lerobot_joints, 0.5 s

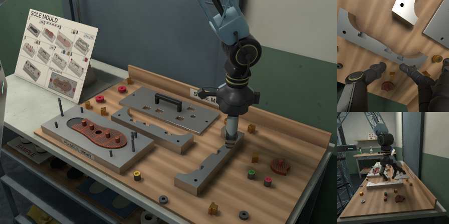R joints -15 52 -11 98 19 31 -70, 745 88 103, 1 2 -100, 48 88 2, 34, tips 0 -30 176, 30 124 157, 0 28 178, -30 125 157. Torso joints 680. Base. Camera 314 -640 729, 26 79 -55, 95 -32 0
{"j1.pos": -14.7, "j2.pos": 52.2, "j3.pos": -10.8, "j4.pos": 98.0, "j5.pos": 19.3, "j6.pos": 31.1, "j7.pos": -69.9, "grip.pos": 22, "thumb_x.pos": 0.0, "thumb_y.pos": -29.6, "thumb_z.pos": 175.8, "index_x.pos": 30.3, "index_y.pos": 124.5, "index_z.pos": 157.0, "middle_x.pos": 0.0, "middle_y.pos": 28.0, "middle_z.pos": 178.0, "ring_x.pos": -30.3, "ring_y.pos": 124.6, "ring_z.pos": 156.8, "t1.pos": 679.9, "forward.pos": 0.0, "left.pos": 0.0, "turn_left.pos": 0.0}

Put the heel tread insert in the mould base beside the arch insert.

{"j1.pos": -8.6, "j2.pos": 61.5, "j3.pos": -12.7, "j4.pos": 77.4, "j5.pos": 16.7, "j6.pos": 42.6, "j7.pos": -70.6, "grip.pos": 23, "thumb_x.pos": 0.0, "thumb_y.pos": -29.3, "thumb_z.pos": 175.8, "index_x.pos": 30.3, "index_y.pos": 124.6, "index_z.pos": 156.6, "middle_x.pos": 0.0, "middle_y.pos": 28.1, "middle_z.pos": 178.0, "ring_x.pos": -30.3, "ring_y.pos": 124.6, "ring_z.pos": 156.7, "t1.pos": 679.1, "forward.pos": -0.1, "left.pos": 0.0, "turn_left.pos": 0.0}
